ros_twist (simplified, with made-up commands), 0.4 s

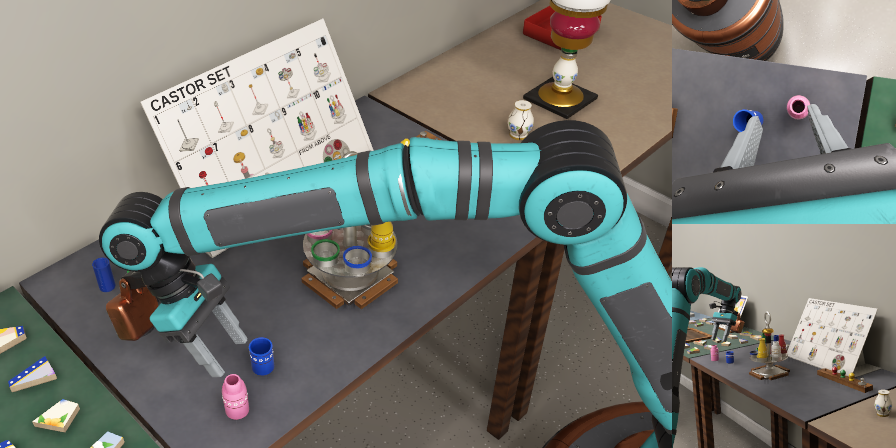R 397 661 105, -37 -31 -87, -64 77 -1, 55. Camera -358 830 1009, 68 -31 -66, -43 -90 -2

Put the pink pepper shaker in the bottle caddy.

twist: {linear: {x: -0.032, y: 0.005, z: -0.002}, angular: {x: -0.01, y: 0.00, z: 0.01}}
gripper: {position: 0.055}
